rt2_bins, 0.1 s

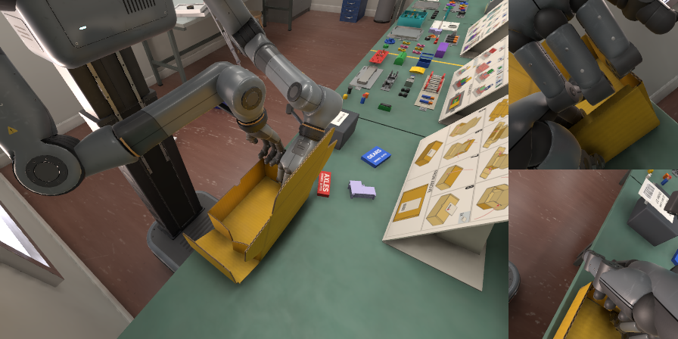R 382 60 900, 0 -40 -92, 11 91 -40, 0, tips 67 95 79, 27 81 105, 6 85 111, -16 79 106. L 458 119 828, 0 -1 -100, 0 100 -1, 4, tips 16 -42 123, 25 -62 124, 6 -63 124, -14 -64 120. Base. Camera 664 -266 1347, -45 51 -73, 80 60 -6

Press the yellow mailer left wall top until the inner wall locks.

0 128 128 128 128 128 128 255 128 128 128 128 128 128 128 128 128 128 128 128 128 128 128 128 128 128 255 128 128 128 128 128 128 128 128 128 128 128 128 128 128 128
